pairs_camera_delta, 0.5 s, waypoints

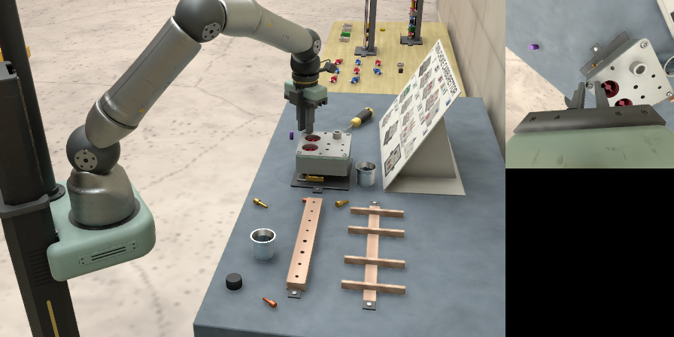R 139 -109 1575, 4 88 47, 67 32 -67, 18. Base. Camera 746, -4 -88 -47

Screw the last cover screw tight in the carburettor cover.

position x=+0 y=+1 z=+0 rotation rx=+0.2 ry=+5.3 rz=+2.8 grip=-18 | base forward=+0 left=+0 turn_left=+0.0
